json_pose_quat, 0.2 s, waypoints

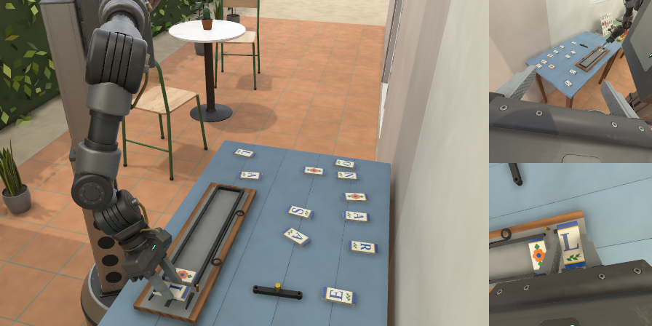R 101 -750 68, 42 -23 -88, -49 -87 -1, 34. L 340 257 496, 16 -93 -33, -98 -11 -17, 110. Camera 102 -1443 798, 19 83 -53, 97 -23 0
{"right": {"position": [0.101, -0.750, 0.068], "rotation": [0.058, 0.938, -0.244, 0.240], "gripper": 0.034}, "left": {"position": [0.340, 0.257, 0.496], "rotation": [0.332, 0.574, -0.579, 0.474], "gripper": 0.110}}

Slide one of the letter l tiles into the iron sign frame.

{"right": {"position": [0.086, -0.762, 0.055], "rotation": [0.060, 0.938, -0.245, 0.240], "gripper": 0.020}, "left": {"position": [0.339, 0.258, 0.495]}}
